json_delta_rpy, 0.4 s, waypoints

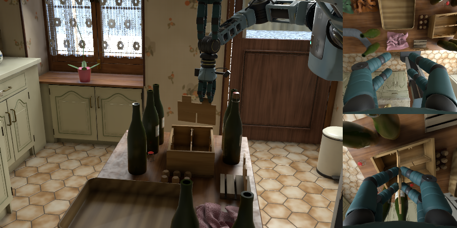R 469 -220 279, 0 1 -100, 18 98 1, 0, tips 19 -7 129, 19 7 130, -19 7 131, -19 -7 130. L 440 226 598, 0 0 -100, 0 -100 0, 33, tips 19 24 131, 19 -24 131, -19 -24 131, -19 24 131. Base. Camera 367 1200 724, 16 -93 -34, -98 -18 1

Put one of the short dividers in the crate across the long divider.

{"right": {"position": {"x": 14.1, "y": -27.7, "z": -54.5}, "rotation": {"roll": -0.5, "pitch": -0.2, "yaw": 15.7}, "thumb": {"thumb_x": 0.0, "thumb_y": 31.1, "thumb_z": -24.0}, "index": {"index_x": 0.0, "index_y": -45.3, "index_z": -48.5}, "middle": {"middle_x": 0.0, "middle_y": -45.3, "middle_z": -49.5}, "ring": {"ring_x": 0.0, "ring_y": 45.7, "ring_z": -48.8}}, "left": {"position": {"x": 0.2, "y": 0.0, "z": -0.1}, "thumb": {"thumb_x": 0.0, "thumb_y": 0.2, "thumb_z": 0.0}, "index": {"index_x": 0.0, "index_y": -0.3, "index_z": 0.1}, "middle": {"middle_x": 0.0, "middle_y": -0.3, "middle_z": 0.1}, "ring": {"ring_x": 0.0, "ring_y": 0.3, "ring_z": 0.1}}}
